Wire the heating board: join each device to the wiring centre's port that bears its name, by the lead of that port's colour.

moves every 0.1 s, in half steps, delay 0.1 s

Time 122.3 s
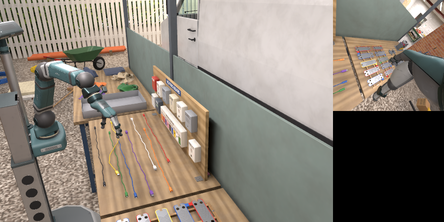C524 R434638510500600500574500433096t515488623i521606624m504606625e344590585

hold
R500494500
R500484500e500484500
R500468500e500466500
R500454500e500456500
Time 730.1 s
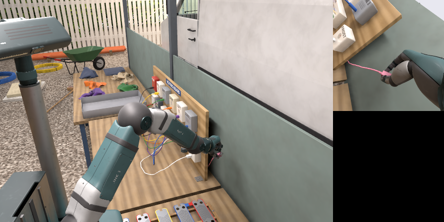C524 R553673513541589522547459578004t516533624i516559625m506545563e472585425

R496408501489486475500
R496406501490488478500
R494408501490488478500
R494408501490488478500
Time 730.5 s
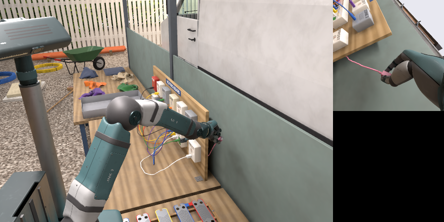C524 R552651513555581521529458586004t516533624i516559625m506545563e464577417

R496408499492490478500
R496408499494492480500
R496408501494492482500
R498408502494492482500
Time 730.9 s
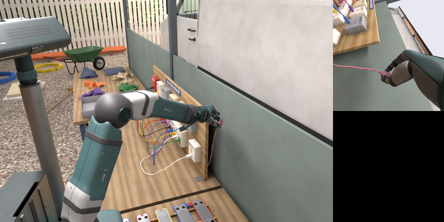C524 R551631513566572521516460590004t516533624i516559625m506545563e459573412

R498408502495494485500
R498410502495494485500
R497416503497496487500
R497428503498496491500
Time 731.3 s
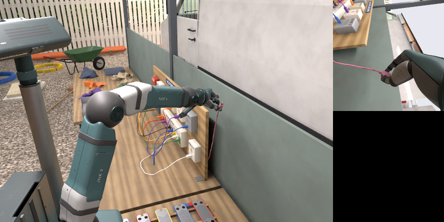C524 R551611514573565521507462592004t516533624i516559625m506545563e456571409

R498456502499498496500
hold
hold
hold
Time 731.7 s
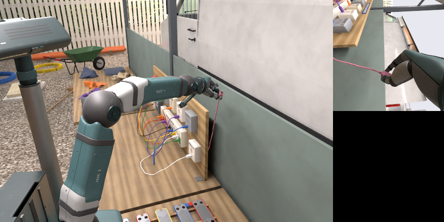C524 R551603514575563521505463593004t516533624i516559625m506545563e455570408

hold
hold
hold
hold
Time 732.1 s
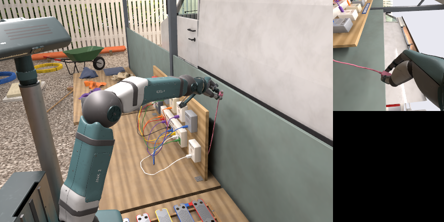C524 R551604514575563521505462593004t516533624i516559625m506545563e455570408

hold
hold
hold
hold
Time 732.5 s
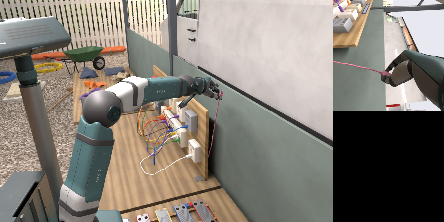C524 R551604514575563521505462593004t516533624i516559625m506545563e455570408

R498468502499498494500
R497438505499496487500
R494420507497494485500
R494416507497494483500
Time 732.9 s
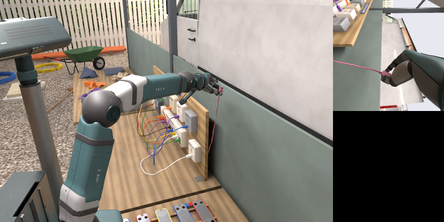C524 R550595515578559522501463593004t516533624i516559625m506545563e455570408

R496414507500494482500
R494414507500496482500t501508498
R494414507501496484500t501509498i501491497
R494414509501496484500
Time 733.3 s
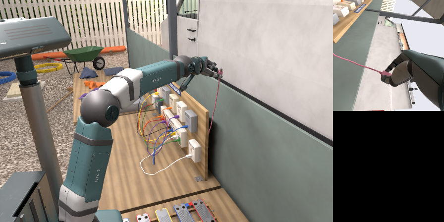C524 R550579517583550525494464593004t516533624i516559625m506545563e454570408

R494414509501496484500t502511497i502489497
R492414509501496484500t502513496i502487496
R488414510503496484500t502515495i503485495
R486416509504496482500t502517495i503484494
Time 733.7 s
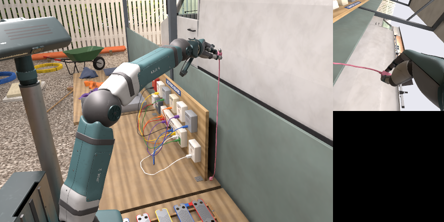C524 R549560518587540527487464593004t516533624i516559625m506545563e455571410

R488418508504496482500t502518494i503482493
R488420508505498485500
R488428508505498487500
R488440508504498489500
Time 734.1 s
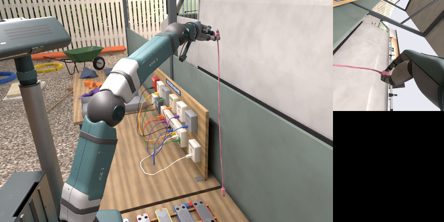C524 R546540521591528531480464591003t516534624i516559625m506545563e458573415

R493464505
hold
hold
hold
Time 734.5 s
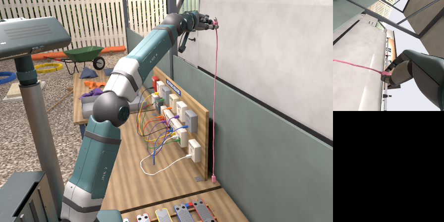C524 R545534521592524532478463590003t516534624i516559625m506545563e459575417

R498500500
hold
hold
hold
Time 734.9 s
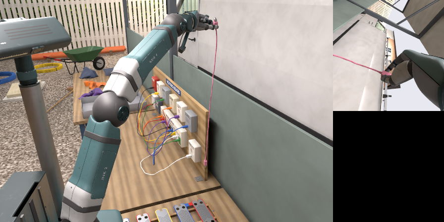C524 R544534521592524532478463590003t516534624i516559625m506545563e459575417

hold
hold
hold
hold
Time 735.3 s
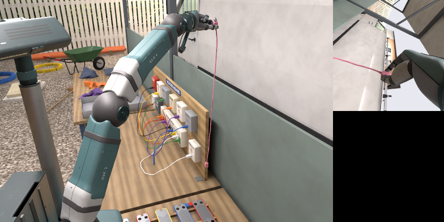C524 R544534521592524532478463590003t516534624i516559625m506545563e459575417

hold
hold
hold
hold
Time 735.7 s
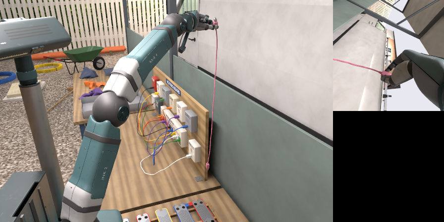C524 R544534521592524532478463590003t516534624i516559625m506545563e459575417

hold
hold
hold
hold
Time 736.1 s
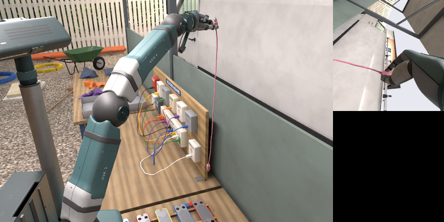C524 R544534521592524532478463590003t516534624i516559625m506545563e459575417

hold
hold
hold
hold
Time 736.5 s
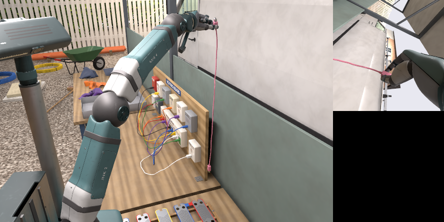C524 R544534521592524532478463590003t516534624i516559625m506545563e459575417

hold
hold
hold
hold
